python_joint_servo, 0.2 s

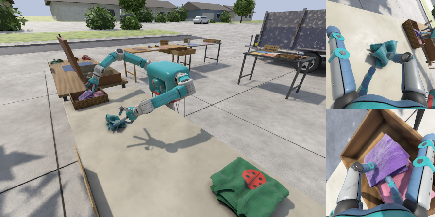R joints 116 55 -119 78 -83 41 49, 687 -287 100, 58 0 -82, -82 2 -58, 30, tips 0 -22 123, 96 0 109, 0 22 123, -92 0 112. L joints 90 77 -93 68 -17 53 -77, 630 365 122, 43 -71 -56, 30 -47 83, 40, tips 0 27 123, 95 0 110, 0 -27 123, -96 0 108. Torso joints 299. Base. Camera 892 1174 640, -50 -72 -49, -82 58 -1
right.servo_j([2.028, 0.967, -2.080, 1.366, -1.447, 0.714, 0.851])
right.gripper.move(0.030)
right.move_thumb(0.000, -0.022, 0.123)
right.move_index(0.096, 0.000, 0.109)
right.move_middle(0.000, 0.022, 0.123)
right.move_ring(-0.092, 0.000, 0.112)
left.servo_j([1.567, 1.345, -1.621, 1.178, -0.296, 0.922, -1.336])
left.gripper.move(0.040)
left.move_thumb(0.000, 0.027, 0.123)
left.move_index(0.095, 0.000, 0.110)
left.move_middle(0.000, -0.027, 0.123)
left.move_ring(-0.096, 0.000, 0.108)
torso.move(0.299)
base.move(0.000, 0.000, 0.000)

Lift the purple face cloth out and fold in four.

right.servo_j([2.038, 0.981, -2.080, 1.389, -1.438, 0.733, 0.848])
right.gripper.move(0.029)
right.move_thumb(0.000, -0.022, 0.124)
right.move_middle(0.000, 0.021, 0.123)
right.move_ring(-0.095, 0.000, 0.109)
left.servo_j([1.568, 1.346, -1.621, 1.180, -0.296, 0.921, -1.336])
left.move_index(0.097, 0.000, 0.108)
left.move_ring(-0.097, 0.000, 0.108)
